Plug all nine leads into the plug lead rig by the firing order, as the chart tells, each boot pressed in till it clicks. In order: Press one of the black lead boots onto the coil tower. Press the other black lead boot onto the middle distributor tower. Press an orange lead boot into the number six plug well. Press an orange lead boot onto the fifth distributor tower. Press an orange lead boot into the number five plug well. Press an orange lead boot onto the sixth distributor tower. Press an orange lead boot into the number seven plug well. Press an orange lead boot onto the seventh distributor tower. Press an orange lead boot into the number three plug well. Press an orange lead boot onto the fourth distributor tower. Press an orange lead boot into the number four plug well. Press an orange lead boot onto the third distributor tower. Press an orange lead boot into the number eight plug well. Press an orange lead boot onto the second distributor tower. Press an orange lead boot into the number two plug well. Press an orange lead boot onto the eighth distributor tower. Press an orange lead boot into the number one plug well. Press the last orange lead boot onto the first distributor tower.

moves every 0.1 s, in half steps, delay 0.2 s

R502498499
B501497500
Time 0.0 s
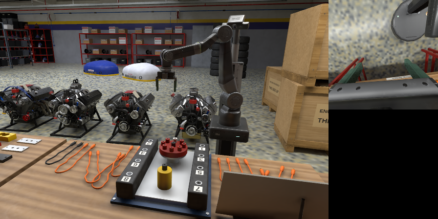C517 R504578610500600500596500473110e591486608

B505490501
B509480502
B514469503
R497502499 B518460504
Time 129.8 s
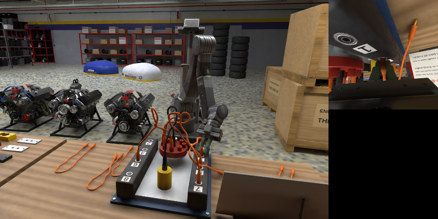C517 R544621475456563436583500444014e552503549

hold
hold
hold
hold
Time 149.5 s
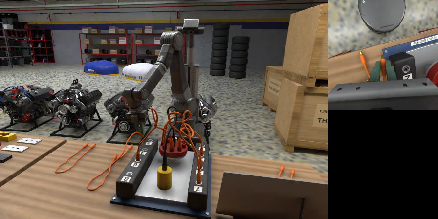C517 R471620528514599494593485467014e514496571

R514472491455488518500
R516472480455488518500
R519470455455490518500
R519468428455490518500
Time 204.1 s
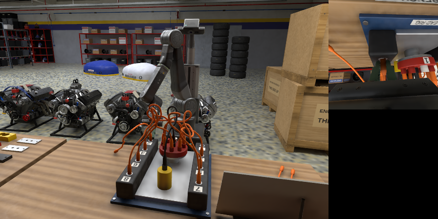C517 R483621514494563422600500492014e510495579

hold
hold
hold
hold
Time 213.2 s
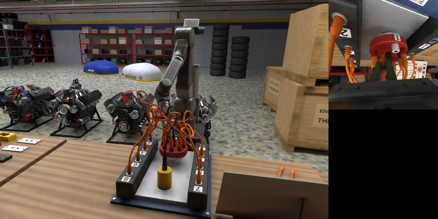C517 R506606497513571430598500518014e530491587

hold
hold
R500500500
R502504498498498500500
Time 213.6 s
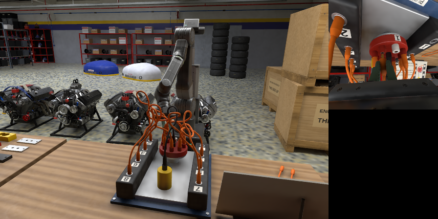C517 R506607497513571430598500518014e530491587

R502508498
R500510500
R500510500
R500510500
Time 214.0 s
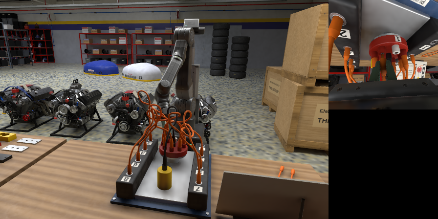C517 R506608497514570430598500519014e529491585

R500512498
R500514498
R500514498
R500516498
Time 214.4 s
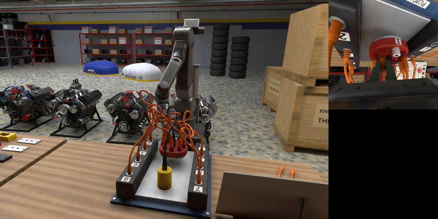C517 R506610497514570430598500519014e528492583

R500518498
R500520498
R500520498
R500524498
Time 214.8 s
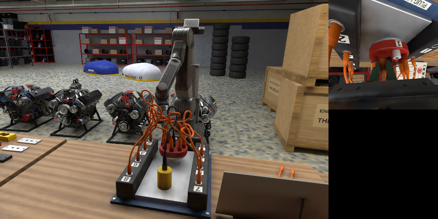C517 R506611497514569429598500519014e527492581

R500500498500500500500
R500502498502500500500
hold
hold
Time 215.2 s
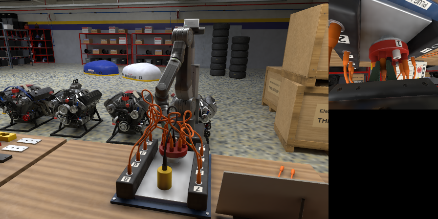C517 R506611497514569429598499519014e527492582

hold
hold
R500500500
hold
hold
hold
R500500500500500500511
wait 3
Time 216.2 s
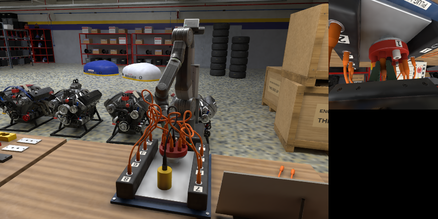C517 R506611497514569429598499519014e527492581

hold
hold
R498494511
R497486525502502502500
R498472546502502500500
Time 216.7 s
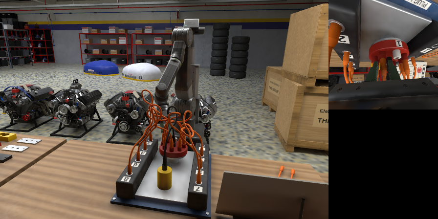C517 R505611498514569429598499519025e527492582

R505460560503500495500
R528462562509498486500
R559472555515498474505
R595488541522498462500
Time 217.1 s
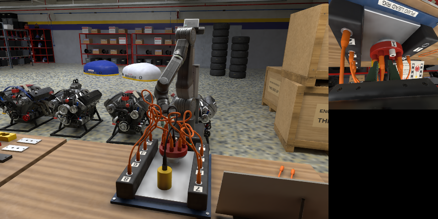C517 R507604509517571432598494519025e535490597

R621500529529496455507
R631508519533496454500
R629512509538498457500
R624518497545498462500
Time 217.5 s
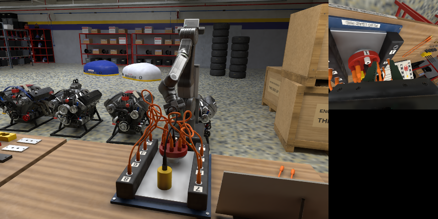C517 R531603516540574446591462516032e538490604

R622524486548498467500
R619528480551500472500
R618528478554500476500
R616530477555500482500
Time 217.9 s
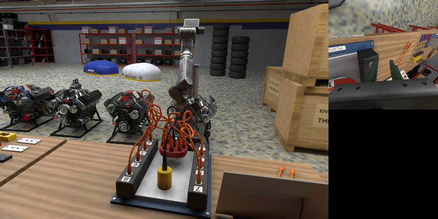C517 R557608514559576473579438497032e535491589

R613532475555502490500
R611530476557502498500
R607532475558500502500
R603536465555502508500
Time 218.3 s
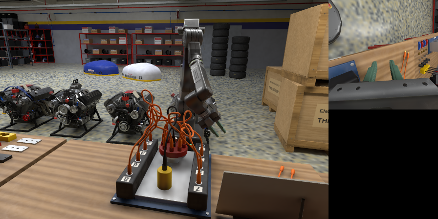C517 R581614509564577505574440470032e543496565

R597540456552502515500
R591544447549502520500
R585548440546502525500
R579546438543502528500
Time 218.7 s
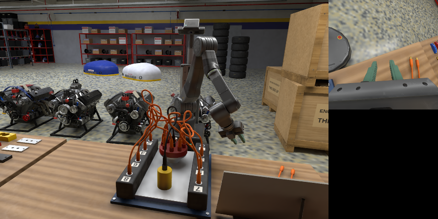C517 R602623500556575535579465449032e558509541

R570542444539502526500
R552532458529502518500
R533520474517502513500
R516508488508502507500
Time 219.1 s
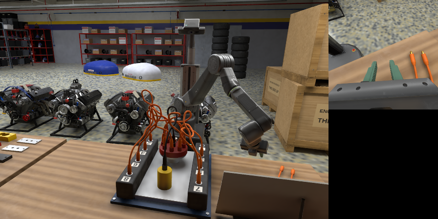C517 R618632487542572556582497443032e573529524

hold
hold
hold
hold
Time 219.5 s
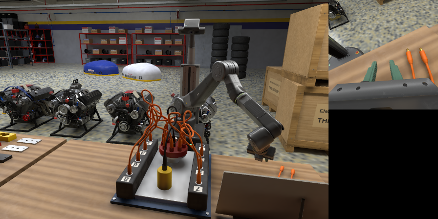C517 R620634486540571558582502442032e575533521

hold
R497496503
hold
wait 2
R514498497
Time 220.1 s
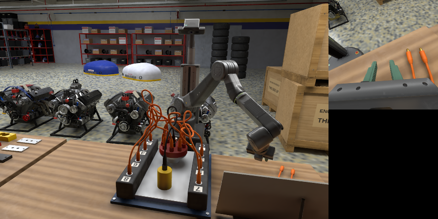C517 R619633486540571558581501442032e575532522

R530500489
R555504482498502498500
R575506476496504499500
R577512479496504501500
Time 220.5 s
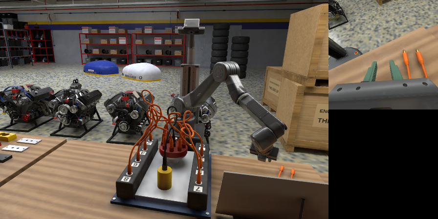C517 R626634483541571557581501442032e578536521

R568520483
R547530492498502498500
R525534501
R510528506
